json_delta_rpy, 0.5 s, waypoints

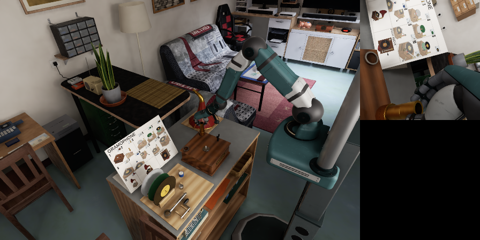R 598 -16 243, 14 -32 -94, 92 40 0, 17, tips 15 29 124, 24 62 125, 6 61 125. Base. Camera -8 891 1107, 52 -60 -60, -79 -61 -7

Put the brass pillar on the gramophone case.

{"arm": {"position": {"x": 34.4, "y": -44.7, "z": -14.1}, "rotation": {"roll": -0.1, "pitch": 0.0, "yaw": -4.3}, "grip": 0.02, "thumb": {"thumb_x": 2.1, "thumb_y": 24.8, "thumb_z": -9.0}, "index": {"index_x": -2.6, "index_y": -12.0, "index_z": -4.1}, "middle": {"middle_x": -0.9, "middle_y": -11.1, "middle_z": -5.6}}, "base": {"forward": 0.1, "left": 0.0, "turn_left": 0.0}}
